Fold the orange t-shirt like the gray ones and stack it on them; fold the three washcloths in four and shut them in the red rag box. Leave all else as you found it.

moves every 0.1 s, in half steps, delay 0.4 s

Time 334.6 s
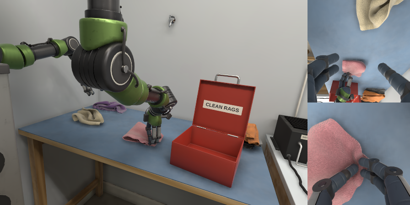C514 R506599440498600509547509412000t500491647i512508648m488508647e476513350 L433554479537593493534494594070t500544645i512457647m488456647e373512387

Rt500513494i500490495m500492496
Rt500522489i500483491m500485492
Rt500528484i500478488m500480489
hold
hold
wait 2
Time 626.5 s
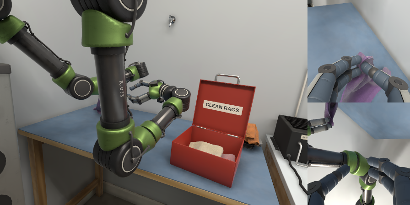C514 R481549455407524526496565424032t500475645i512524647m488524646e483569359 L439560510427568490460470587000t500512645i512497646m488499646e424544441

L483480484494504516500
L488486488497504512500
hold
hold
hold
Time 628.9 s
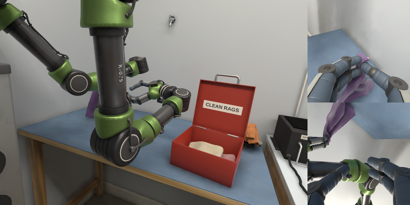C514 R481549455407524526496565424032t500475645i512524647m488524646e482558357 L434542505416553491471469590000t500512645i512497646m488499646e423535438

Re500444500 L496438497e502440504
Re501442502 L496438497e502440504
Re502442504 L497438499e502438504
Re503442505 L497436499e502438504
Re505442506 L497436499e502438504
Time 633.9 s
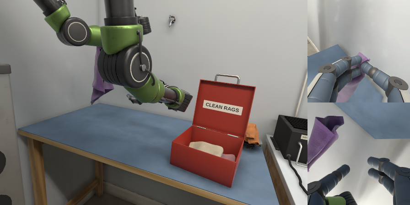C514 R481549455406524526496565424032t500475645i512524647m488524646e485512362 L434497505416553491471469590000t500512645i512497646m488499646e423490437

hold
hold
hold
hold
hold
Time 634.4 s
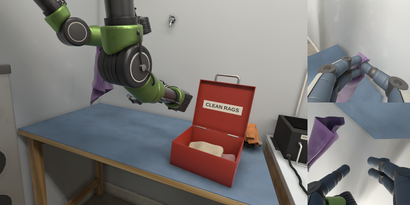C514 R481549455406524526496565424032t500475645i512524647m488524646e485512362 L434497505416553491471469590000t500512645i512497646m488499646e423490437

hold
hold
hold
hold
hold
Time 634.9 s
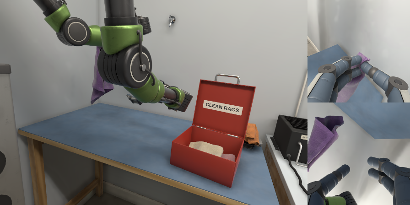C514 R481549455406524526496565424032t500475645i512524647m488524646e485512362 L434497505416553491471469590000t500512645i512497646m488499646e423490437

hold
hold
hold
R495500503496504502500
R491502509493506503500
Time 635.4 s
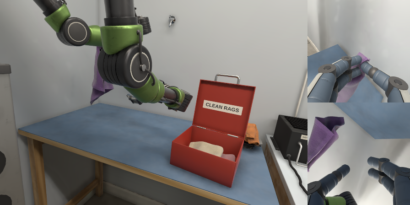C514 R481549455406524526496565424032t500475645i512524647m488524646e485512362 L434497505416553491471469590000t500512645i512497646m488499646e423490437

R486504513489510505500
R486504516486510507500
R483504519484512508500
R482506522482514509500
R480506523480516510500
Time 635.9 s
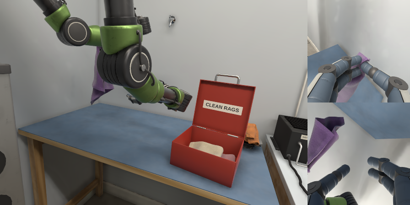C514 R480549456407524527493563423032t500475645i512524647m488524646e485512362 L434497505416553491471469590000t500512645i512497646m488499646e423490437

R479506526478518510500
R477506527478518510500
R477508527477520511500
R477508527477518511500
R477508527477518511500
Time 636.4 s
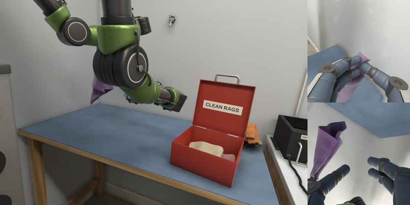C514 R477550460408522533483553417032t500475645i512524647m488524646e482513360 L434497505416553491471469590000t500512645i512497646m488499646e423490437

R479506526478518510500
R479506526480518510500
R482506522482516509500
R484504521484514508500
R485504519486512507500
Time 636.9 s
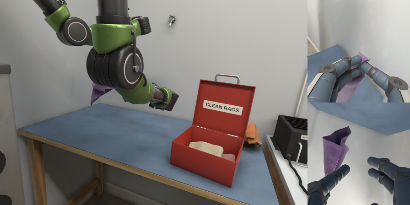C514 R473552467411520541467535412032t500475645i512524647m488524646e480513357 L434497505416553491471469590000t500512645i512497646m488499646e423490437

R487504515487510506500
R491502509491508504500
hold
hold
hold
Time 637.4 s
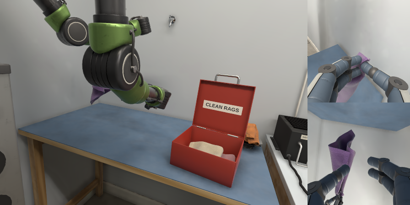C514 R470553471414520547458524413032t500475645i512524647m488524646e479513355 L434497505416553491471469590000t500512645i512497646m488499646e423490438

hold
hold
hold
hold
R496500502499502498500t500503500i500497500m500497500
R497500504497504499500t500504499i500497499
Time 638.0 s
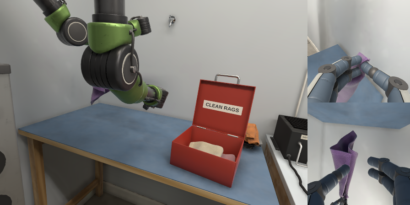C514 R469554472415520549455521413032t500475645i512524647m488524646e479513355 L434497505416553491471469590000t500512645i512497646m488499646e423490438

R497502508496508497500t500502500i500497500
R496502511495512498500t500505499i500496499m500497499
R497504517494518496500t500499500i500501500m500501500
R497504521491524495500t500499500i500500501m500500501
R499502525490528494500t500498501i500501501
R499502525490530494500
R500502522490532494500
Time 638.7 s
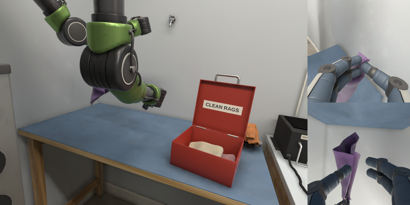C514 R469554474418523553450519415024t500480645i512520646m488521646e478513354 L434497505416553491471469590000t500512645i512497646m488499646e423490438

R500500522490534494500
R501498520493534495500
R500498518493532495500
R499498516493532495500
R496494515493532495500
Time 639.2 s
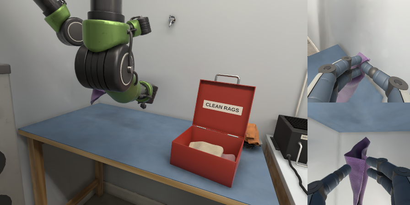C514 R469555480432530567435516426027t500478646i512521647m488521647e477513349 L434497505416553491471469590000t500512645i512497646m488499646e423490438

R494492514493532495500
R491492513494530496500
R488492512496528495500
R485492510496528495500
R480490510496528495500
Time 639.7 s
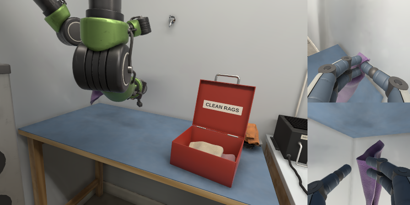C514 R470555484449536578420514441027t500478646i512521647m488521647e477513347 L434497505416553491471469590000t500512645i512497646m488499646e423490438

R473488509496528495500
R468488507496526497500
R463488507496524497500
R458488505498524496500
R452488501498524496500
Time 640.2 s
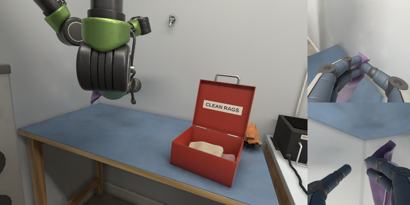C514 R467553486467540585411515458027t500478646i512521647m488521647e478513347 L434497505416553491471469590000t500512645i512497646m488499646e423490438

R445486498498524496500
R439482494498522496500
R435482489498522496500
R432482484498520496500
R430482479499520498500
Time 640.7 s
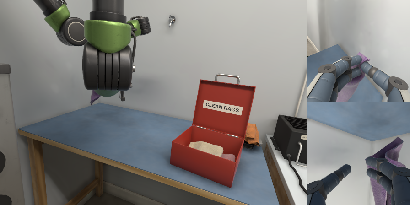C514 R459551487483542589405517473027t500478646i512521647m488521647e477513352 L434497505416553491471469590000t500512645i512497646m488499646e423490438

R432482475499518498500
R441484475499516498500
R451486477499512498500
R463490483500508500500
R475492485500506500500
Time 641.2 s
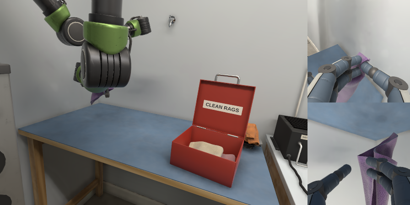C514 R447548485496543590403518487027t500478646i512521647m488521647e474513358 L434497505416553491471469590000t500512645i512497646m488499646e423490438

hold
R493496495
hold
hold
hold
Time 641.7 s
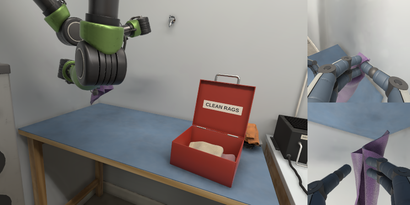C514 R440546481503543590402519494027t500478646i512521647m488521647e471513361 L434497505416553491471469590000t500512645i512497646m488499646e423490438

R497500504t500499500i500501500m500501500
R495500509
R494502514501500497500
R492502515
R491502518503502496500
R490502520
R492504524503502496500
